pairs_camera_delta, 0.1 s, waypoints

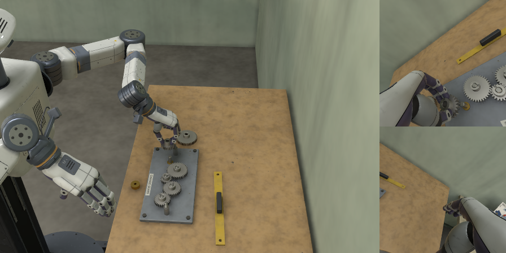R -233 166 973, 1 77 64, 97 14 -19, 96, tips 15 -12 123, 21 106 124, 4 106 125, -13 107 122, -28 104 102. L -78 48 1500, 2 77 64, -100 6 -5, 16, tips 16 -30 124, 24 -61 125, 6 -61 125, -10 -42 56, -22 -42 51. Camera 1105, -1 -77 -64

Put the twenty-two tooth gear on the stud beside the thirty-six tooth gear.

R: position x=+0 y=+0 z=+0 rotation rx=+0.0 ry=-0.1 rz=-0.1 | L: position x=+6 y=+31 z=+5 rotation rx=-0.1 ry=-3.1 rz=-2.5 grip=-14 thumb thumb_x=+1 thumb_y=-17 thumb_z=-5 index index_x=-2 index_y=+9 index_z=-3 middle middle_x=+0 middle_y=+8 middle_z=-4 ring ring_x=+0 ring_y=+0 ring_z=+0 little little_x=+1 little_y=+1 little_z=+0
